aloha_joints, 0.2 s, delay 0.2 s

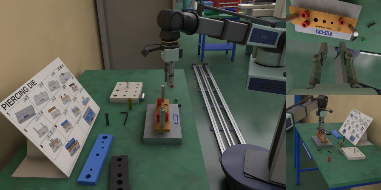R joints -56 104 124 127 0 -104 24, 435 573 191, 0 1 -100, 54 -84 -1, 28. Torso joints 614. Base. Camera 174 1352 556, 39 -80 -46, -91 -42 -4
[-0.977, 1.820, 0.124, 0.127, 0.005, -1.816, 0.411, 0.29, 0.614, 0.000, 0.000, 0.000]

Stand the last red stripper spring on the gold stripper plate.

[-0.843, 1.800, 0.089, 0.092, 0.000, -1.797, 0.482, 0.29, 0.614, 0.000, 0.000, 0.000]
